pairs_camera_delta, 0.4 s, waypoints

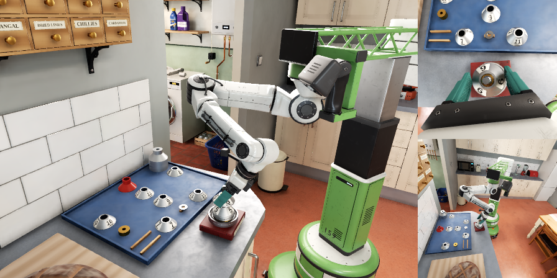R 46 192 990, -52 70 49, 32 -37 87, 73. Base. Camera 689, 1 -92 -40

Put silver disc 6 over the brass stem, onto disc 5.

position x=+0 y=+32 z=+14 rotation rx=-0.1 ry=+0.0 rz=+0.0 grip=-5 | base forward=+0 left=+0 turn_left=+0.0
